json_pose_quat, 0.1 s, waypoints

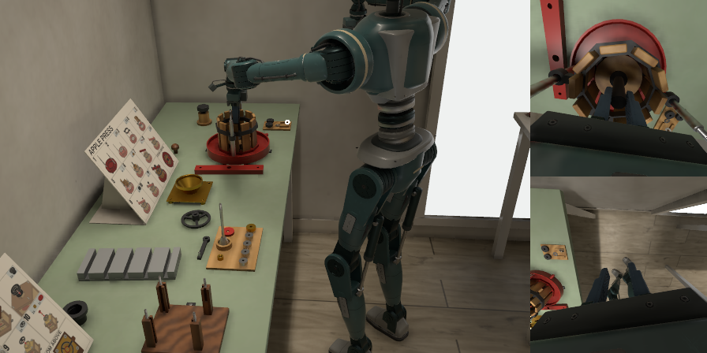R 422 -378 330, 0 -1 -100, -59 -81 1, 34. L 588 155 144, 1 1 -100, 62 -78 0, 24. Base. Camera -834 1377 973, 62 -60 -51, -71 -71 -4
{"right": {"position": [0.422, -0.378, 0.330], "rotation": [0.004, 0.951, -0.308, 0.001], "gripper": 0.034}, "left": {"position": [0.588, 0.155, 0.144], "rotation": [0.001, -0.944, -0.331, -0.008], "gripper": 0.024}, "base": [0.000, 0.000, 0.000]}

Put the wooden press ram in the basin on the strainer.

{"right": {"rotation": [-0.002, 0.952, -0.306, 0.004]}, "left": {"position": [0.588, 0.155, 0.141], "gripper": 0.000}}
